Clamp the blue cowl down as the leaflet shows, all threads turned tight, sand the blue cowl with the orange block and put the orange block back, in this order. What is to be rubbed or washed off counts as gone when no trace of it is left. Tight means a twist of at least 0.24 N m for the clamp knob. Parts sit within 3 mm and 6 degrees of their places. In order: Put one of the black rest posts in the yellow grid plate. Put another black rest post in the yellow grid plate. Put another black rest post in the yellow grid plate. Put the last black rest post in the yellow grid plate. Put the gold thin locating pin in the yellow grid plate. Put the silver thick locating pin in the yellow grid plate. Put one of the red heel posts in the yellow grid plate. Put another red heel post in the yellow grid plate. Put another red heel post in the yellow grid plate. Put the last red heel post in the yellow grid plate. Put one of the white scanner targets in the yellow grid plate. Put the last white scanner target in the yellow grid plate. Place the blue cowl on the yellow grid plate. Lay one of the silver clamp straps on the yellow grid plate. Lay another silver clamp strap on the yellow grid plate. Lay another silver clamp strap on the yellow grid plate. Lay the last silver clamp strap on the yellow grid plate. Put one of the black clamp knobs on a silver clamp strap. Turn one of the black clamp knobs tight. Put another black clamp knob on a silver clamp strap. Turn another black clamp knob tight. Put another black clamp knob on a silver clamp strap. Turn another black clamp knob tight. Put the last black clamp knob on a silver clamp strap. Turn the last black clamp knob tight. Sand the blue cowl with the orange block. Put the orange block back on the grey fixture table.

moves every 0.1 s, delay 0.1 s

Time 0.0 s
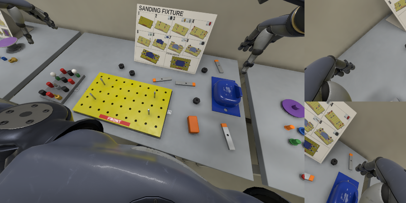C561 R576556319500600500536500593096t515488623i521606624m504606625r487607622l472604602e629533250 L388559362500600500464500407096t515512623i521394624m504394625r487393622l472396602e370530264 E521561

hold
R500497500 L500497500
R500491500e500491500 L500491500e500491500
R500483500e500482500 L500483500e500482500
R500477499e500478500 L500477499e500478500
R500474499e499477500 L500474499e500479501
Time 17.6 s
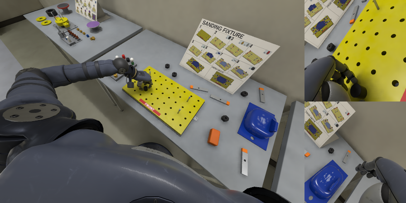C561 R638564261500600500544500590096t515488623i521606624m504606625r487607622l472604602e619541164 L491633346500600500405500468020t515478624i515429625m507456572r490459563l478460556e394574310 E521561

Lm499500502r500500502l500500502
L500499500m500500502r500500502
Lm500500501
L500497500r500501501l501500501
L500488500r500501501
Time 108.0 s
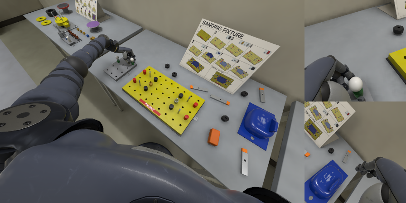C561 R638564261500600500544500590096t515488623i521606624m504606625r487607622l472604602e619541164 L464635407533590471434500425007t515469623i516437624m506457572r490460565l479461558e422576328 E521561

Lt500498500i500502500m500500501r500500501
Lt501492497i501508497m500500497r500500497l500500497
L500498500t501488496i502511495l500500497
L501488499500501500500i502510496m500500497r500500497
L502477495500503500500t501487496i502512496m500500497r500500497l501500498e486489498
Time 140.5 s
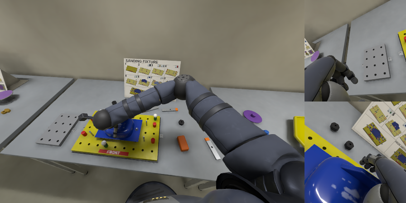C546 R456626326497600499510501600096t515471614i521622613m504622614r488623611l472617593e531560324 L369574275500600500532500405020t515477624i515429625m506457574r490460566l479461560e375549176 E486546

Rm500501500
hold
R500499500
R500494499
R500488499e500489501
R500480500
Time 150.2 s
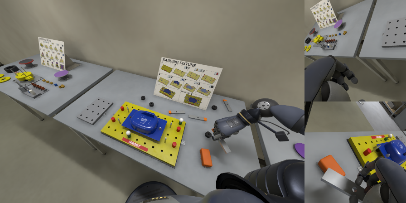C546 R584624303500600501402500481010t517529607i518564608m506545563r490542556l478542551e637554244 L368574275500600500532500405020t515477624i515429625m506457574r490460566l479461560e376549174 E486546

hold
R502500499500501500500 L502500502
hold
R500499500
L499500499
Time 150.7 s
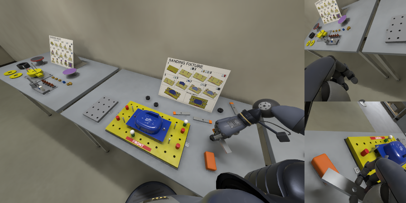C546 R584624303500600501402500482010t517529607i518564608m506545563r490542556l478542551e637554242 L369574275500600500532500405020t515477624i515429625m506457574r490460566l479461560e375549176 E486546

hold
hold
hold
R487493503500507500500
R472486507500515500500
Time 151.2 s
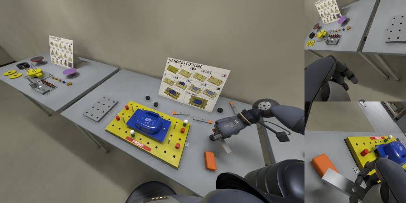C546 R582623303500600501401500487010t517529607i518564608m506545563r490542556l478542551e637554242 L369574275500600500532500405020t515477624i515429625m506457574r490460566l479461560e374549176 E486546

R460486511500520500500
R453490513500523500500
R450492514500525500500
R450493514500525500500
R452494513500523500500
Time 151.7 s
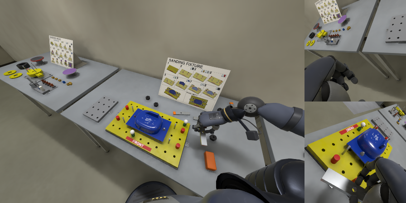C546 R555617311501600499406501533010t517529607i518564608m506545563r490542556l478542551e637553253 L369574275500600500532500405020t515477624i515429625m506457574r490460566l479461560e375549176 E486546

R455494512501521501500
R456495512501521501500
R456495512501521500500
R454495513501522500500e473503565
R451496514500523500500
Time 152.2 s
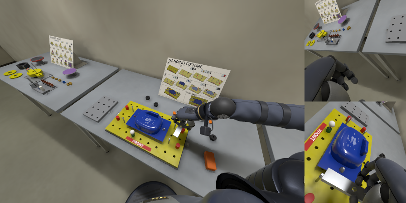C546 R530615318501600500427501568010t517529607i518564608m506545563r490542556l478542551e628555283 L369574275500600500532500405020t515477624i515429625m506457574r490460566l479461560e375549176 E486546

R449496515500525500500
R448496515501525500500
R448496515501525500500e430506561
R449497514501525500500e425504551
R449497514501525500500e422506539
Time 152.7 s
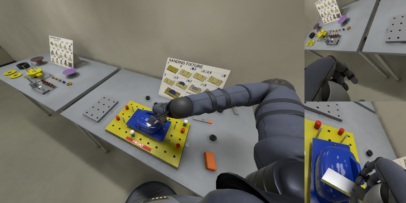C546 R504613326501600500461500592010t517529607i518564608m506545563r490542556l478542551e593558318 L369574275500600500532500405020t515477624i515429625m506457574r490460566l479461560e375549176 E486546

R448497514500525500500e423505529
R449499514500525500500
R449501513501525500500
R449502513501524500500
R450506513500524500500e432508496
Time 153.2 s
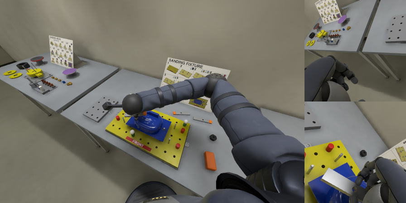C546 R473614335501600500513500599010t517529607i518564608m506545563r490542556l478542551e552563327 L369574275500600500532500405020t515477624i515429625m506457574r490460566l479461560e375549176 E486546

R454513512500524500500e438499492
R463523510501522501500e445504488
R475528507501519501500e460518486
R488527504500512500500
R498520502500505500500
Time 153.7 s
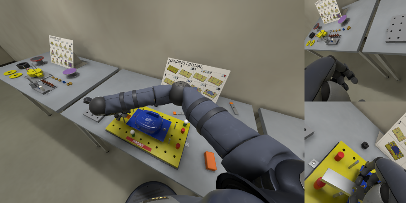C546 R458626338501600499544500590010t517529607i518564608m506545563r490542556l478542551e527569321 L369574275500600500532500405020t515477624i515429625m506457574r490460566l479461560e375549176 E486546

R501510501501501501500
R501502500501500501500
hold
hold
R501500500501501503500
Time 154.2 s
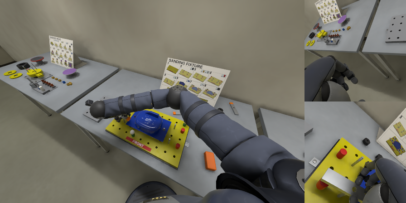C546 R458629339500600500545500589010t517529607i518564608m506545563r490542556l478542551e526571321 L369574275500600500532500405020t515477624i515429625m506457574r490460566l479461560e375549176 E486546

R501500500502501505500
R502500500502501505500
R502499500502501504500
Rt502510496r500501500
R500499500501500501500
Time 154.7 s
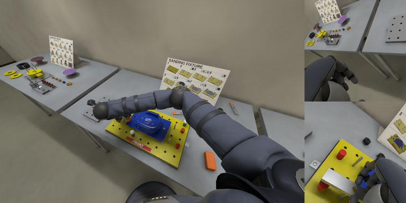C546 R458629339493600503547500588010t517529607i518564608m506545563r490542556l478542551e529572322 L369574275500600500532500405020t515477624i515429625m506457574r490460566l479461560e375549176 E486546

hold
hold
hold
R500500500499499500500
R500501500499497500500
R501502500
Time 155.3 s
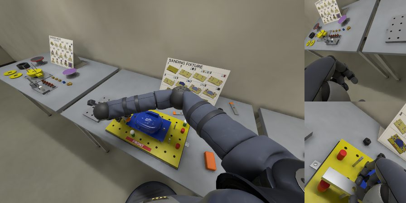C546 R458629339492600503545501589010t518529607i518564608m506545563r490543556l478542551e530572322 L369574275500600500532500405020t515477624i515429625m506457574r490460566l479461560e375549176 E486546

R501504500
R500505500
R500505500
R500505499
R500505499
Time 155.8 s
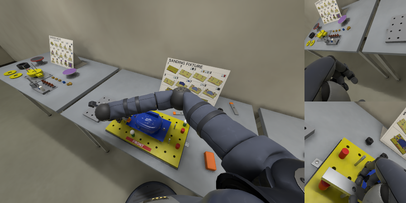C546 R458632339492600503544501590010t518529607i518564608m506545563r490543556l478542551e530574321 L369574275500600500532500405020t515477624i515429625m506457574r490460566l479461560e375549176 E486546

R500505500
R500505500
R500504500
R500504500
R501505500
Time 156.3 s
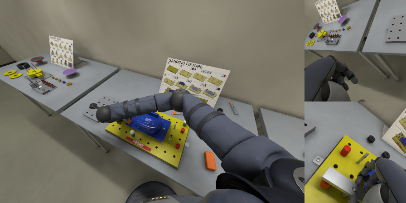C546 R458635339492600503544501590010t518529607i518564608m506545563r490543556l478542551e530575321 L369574275500600500532500405020t515477624i515429625m506457574r490460566l479461560e375549176 E486546

R500499500
hold
hold
hold
hold
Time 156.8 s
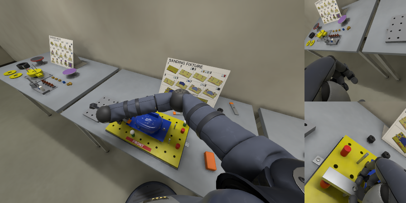C546 R458635339492600503544501590010t518529607i518564608m506545563r490543556l478542551e530575321 L369574275500600500532500405020t515477624i515429625m506457574r490460566l479461560e375549176 E486546

hold
hold
R500501500
R500502500
R501502500
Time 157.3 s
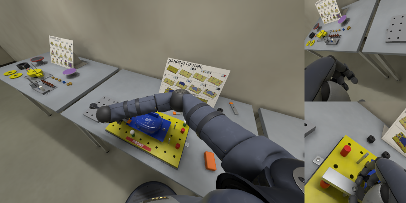C546 R458635339492600503544501590010t518529607i518564608m506545563r490543556l478542551e530575321 L369574275500600500532500405020t515477624i515429625m506457574r490460566l479461560e375549176 E486546

hold
hold
R500501500
R501500500
hold
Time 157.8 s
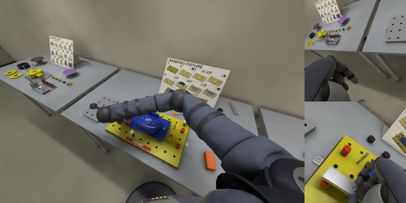C546 R458635339492600503544501590010t518529607i518564608m506545563r490543556l478542551e530575321 L369574275500600500532500405020t515477624i515429625m506457574r490460566l479461560e375549176 E486546

hold
R500498499
R500499499
hold
R500502500
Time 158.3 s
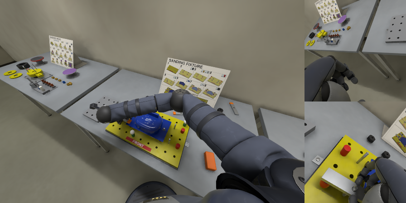C546 R458635339492600503544501590010t518529607i518564608m506545563r490543556l478542551e530575321 L369574275500600500532500405020t515477624i515429625m506457574r490460566l479461560e375549176 E486546

R500503500
R500502500
R500502500
R500502499
R500502499t499510495
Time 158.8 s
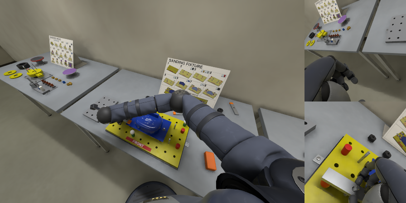C546 R458637339492600503544501590010t518529607i518564608m506545563r490543556l478542551e530576321 L369574275500600500532500405020t515477624i515429625m506457574r490460566l479461560e375549176 E486546

R500502500
R500502500
R500502499
R500503499
hold
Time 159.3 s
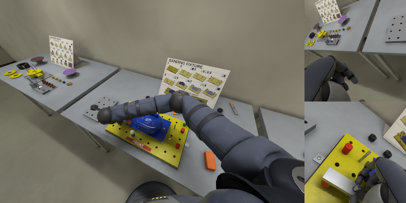C546 R458637339492600503544501590010t517529606i518564608m506545563r490543556l478542551e530577321 L369574275500600500532500405020t515477624i515429625m506457574r490460566l479461560e375549176 E486546

R501503500
hold
R501503500500500499500
R500502500
hold
R501502500500500500500
R500500500
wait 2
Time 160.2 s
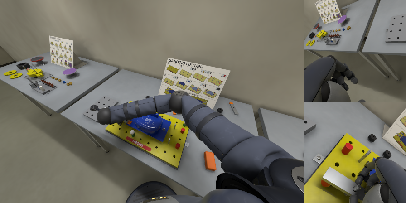C546 R458637339493600504544500590010t517529606i518564608m506545563r490543556l478542551e529577320 L369574275500600500532500405020t515477624i515429625m506457574r490460566l479461560e375549176 E486546

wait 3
Rt501507497i501493496
Rt500502499i500497499
Rt500499500i500501500
Rt500497500i500502500
Rt500496501i500504500
Rt500495500i500504500
Rt499494500i499507500m500499505r500498503l501498502
Ri499505500m500500506r500497504l500499503
Rm500500506r500499505l500499504
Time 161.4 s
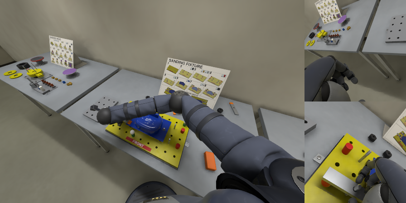C546 R458637339493600503544500590021t516522606i517572608m506544567r490541558l478541553e529577320 L369574275500600500532500405020t515477624i515429625m506457574r490460566l479461560e375549176 E486546

Rm500500506r500499503l500499503
Rm500499505r500500502l501498504
Rr500500502
Rm500500502r500500502l501499504
R500499500r500500502l501500502
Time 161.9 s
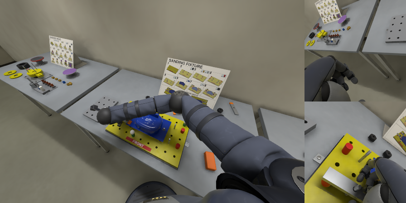C546 R458637339493600503544500590022t516521606i517573608m506543573r490541562l478539557e529577320 L369574275500600500532500405020t515477624i515429625m506457574r490460566l479461560e375549176 E486546

R500497500t500499500r500500502
R500487500r500500502
R501476500r500500502l500500501
R504466500
R509461501500499499500e509478508
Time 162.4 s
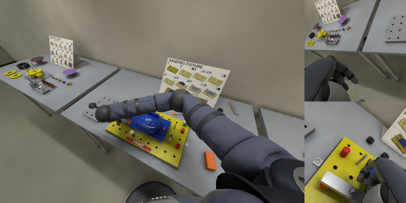C546 R458630339493600504544500590023t516520606i517573608m506544574r490540566l479539560e531572322 L369574275500600500532500405020t515477624i515429625m506457574r490460566l479461560e375549176 E486546

R522464502500498499500e519466512
R536469502499498499500e532456514
R547479503e542467511
R552490504499499499500e548473507 Le500501500
R554498503499498499500e552479503
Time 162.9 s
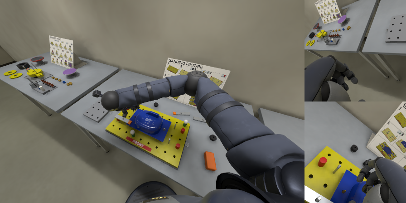C546 R479614340494600503541500591023t516520606i517573608m506544574r490540566l479539560e550555328 L369575275500600500532500405020t515477624i515429625m506457574r490460566l479461560e375549175 E486546

R554501503499498499500e553490499
R554504503e553497495
R554506503499499499500e554499491
R554507503499498498500e554501487
R553508504e554501483
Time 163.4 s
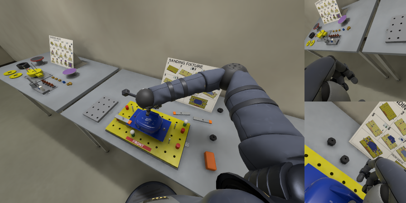C546 R509615342496600502538500592023t516520606i517573608m506544574r490540566l479539560e580552324 L369574275500600500532500405020t515477624i515429625m506457574r490460566l479461560e375549176 E486546

R553509503500499499500e552501479
R553509503500498499500e553504473
R553510503499498499500
R553510503499499499500
R552510503500499499500
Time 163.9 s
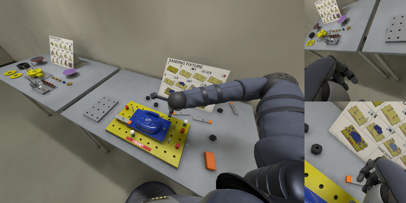C546 R538621343497600501536500593023t516520606i517573608m506544574r490540566l479539560e608554308 L369574275500600500532500405020t515477624i515429625m506457574r490460566l479461560e375549176 E486546

R552511503500498499500
R552512503500498499500
R552513503500498499500
R552514503
R551516503500499499500
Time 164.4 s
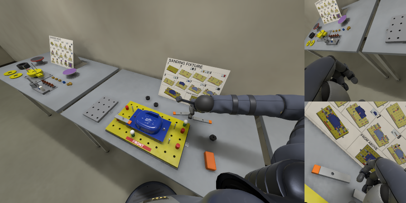C546 R564627345499600500532500595023t516520606i517573608m506544574r490540566l479539560e628556284 L369574275500600500532500405020t515477624i515429625m506457574r490460566l479461560e375549176 E486546

R549518504500499499500
R545522503500499499500
R533523502500499499500
R519522501500499500500
R508513501
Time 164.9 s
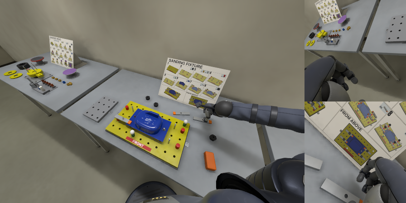C546 R587639346500600500530500595023t516520606i517573608m506544574r490540566l479539560e633556272 L369574275500600500532500405020t515477624i515429625m506457574r490460566l479461560e375549176 E486546

R502504500
hold
hold
R499513499
R499525498t500505500i500496500
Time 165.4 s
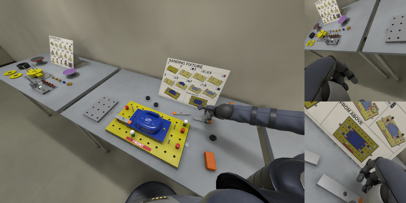C546 R588641346500600500530500595023t516520606i517573608m506544574r490540566l479539560e632556273 L369574275500600500532500405020t515477624i515429625m506457574r490460566l479461560e375549176 E486546

R499524499t500502500i500497499l500500499
R500516500t501505499i501495498m500500498r500500498l500501498
R500508500t500499500i500499500m500500501r500499500l500500499
Rt500503499i500496499m500500499r500500499
Rt500501500i500501501m500500501r500500501l500500501
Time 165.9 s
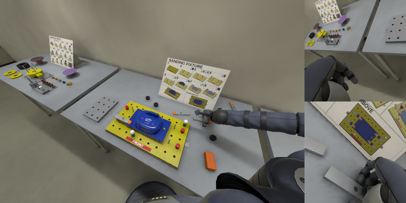C546 R588651346500600500530500595018t517524606i517568607m506544574r490540565l478539559e631558276 L369574275500600500532500405020t515477624i515429625m506457574r490460566l479461560e375549176 E486546

Ri500498500
Rt501504499i501495499m500500498r500501498l501501498
Rt501508498i502491497m500500497r500500497
Rt501502501i500500501m500500501r500500501l501500501
Rt500501501i499501501l500499502
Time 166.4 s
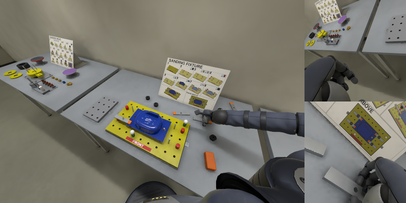C546 R588651346500600500530500595011t517528606i517566608m506543574r490540566l479539559e631558277 L369574275500600500532500405020t515477624i515429625m506457574r490460566l479461560e375549176 E486546

Rt500502499i500497499m500500501r500500501l500500501
Rt500506498i501492497m500500497r500500497l500500497
Rt501507497i502491496l501500497
R500498500m500500497r500500497l501500497
R498487500t501509497i502491497m500500497r500500497l501501498
R494474501m500500497l500500498
R481467502i501490496m500500497r500500497l500500498
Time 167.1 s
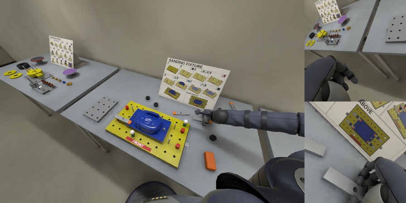C546 R587647346500600500530500595010t518529606i518564608m506544569r490540561l479540555e632557274 L369574275500600500532500405020t515477624i515429625m506457574r490460566l479461560e375549175 E486546

R467466504500501500500e494495516
R457472506500502499500t501509496m500500497r500501497l500501498e487496531
R452478507500502499500e482497538
R450482506500502500500e476499541
R450483506500502500500m500501498r500501498l500501498e471497543
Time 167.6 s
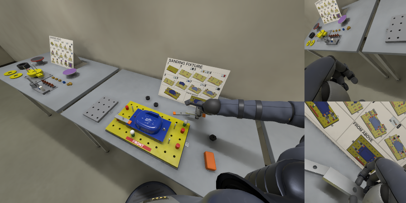C546 R567632348500600500533500594010t518529607i518564608m506544565r490541558l479540553e624555290 L369574275500600500532500405020t515477624i515429625m506457574r490460566l479461560e375549176 E486546

R450486506500502500500e467496543
R449486507500502500500
R448487506499502500500t500509496m500501499r499502499
R449488506
R449489506500502501500e456498531
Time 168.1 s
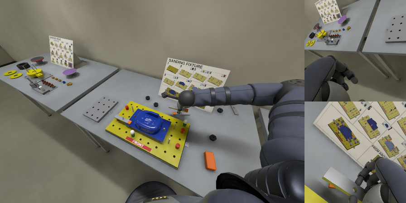C546 R539624352501600500536500593010t518529607i518564608m506545563r490543556l478541551e603554312 L369574275500600500532500405020t515477624i515429625m506457574r490460566l479461560e375549176 E486546

R449489506e453496528
R449489506500502500500e450496525
R448489506500502500500
R448490507
R449491506500502500500
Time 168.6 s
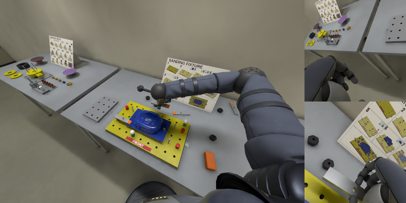C546 R510619356500600500540500592011t518529607i518564608m506545563r490543556l478541551e576553325 L369574275500600500532500405020t515477624i515429625m506457574r490460566l479461560e375549176 E486546

R449493506e448498510
R448495506501502501500e447498505
R448498506501502501500
R450503506
R458514505500501500500
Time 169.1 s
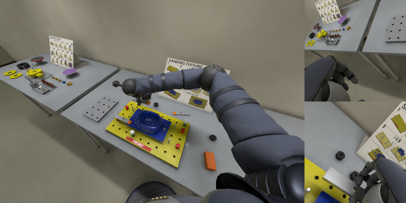C546 R478617360500600499543500590011t518529607i518564608m506545563r490543556l478541551e547555327 L369574275500600500532500405020t515477624i515429625m506457574r490460566l479461560e375549176 E486546

R468524504501502500500
R483527503
R495523501e492511497
R501513501500500501500e499505499
R502504500e502502500
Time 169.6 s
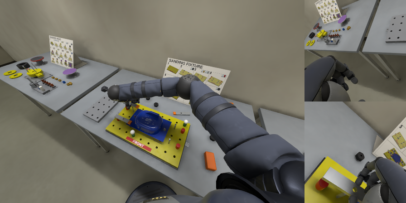C546 R469629361501600500545500589011t518529607i518564608m506545563r490543556l478541551e535562325 L369575275500600500532500405020t515477624i515429625m506457574r490460566l479461560e375549175 E486546

Re500500501
hold
hold
hold
R501500500501500502500
